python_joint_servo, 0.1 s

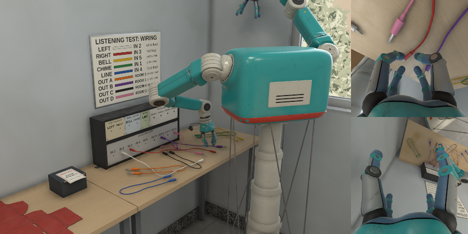R joints 136 27 -87 29 124 -115 -62, 480 -90 1487, 14 10 -98, -17 98 7, 126, tips 0 -73 123, 72 0 123, 0 72 123, -72 0 123. L joints 44 49 -79 112 58 -64 -73, 316 178 814, -4 -18 -98, 83 55 -13, 32, tips 0 23 123, 23 0 123, 0 -23 123, -23 0 123. Torso joints 549. Base. Camera -1316 776 1485, 93 -23 -29, -24 -97 -1
right.servo_j([2.367, 0.478, -1.524, 0.498, 2.161, -1.998, -1.077])
right.gripper.move(0.126)
right.move_thumb(0.000, -0.073, 0.123)
right.move_index(0.072, 0.000, 0.123)
right.move_middle(0.000, 0.072, 0.123)
right.move_ring(-0.072, 0.000, 0.123)
left.servo_j([0.762, 0.853, -1.375, 1.950, 1.008, -1.122, -1.268])
left.gripper.move(0.032)
left.move_thumb(0.000, 0.023, 0.123)
left.move_index(0.023, 0.000, 0.123)
left.move_middle(0.000, -0.023, 0.123)
left.move_ring(-0.023, 0.000, 0.123)
torso.move(0.549)
base.move(0.000, 0.000, 0.000)

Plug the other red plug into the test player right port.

left.servo_j([0.794, 0.845, -1.402, 1.929, 1.046, -1.113, -1.403])
left.gripper.move(0.033)
left.move_index(0.023, 0.000, 0.124)
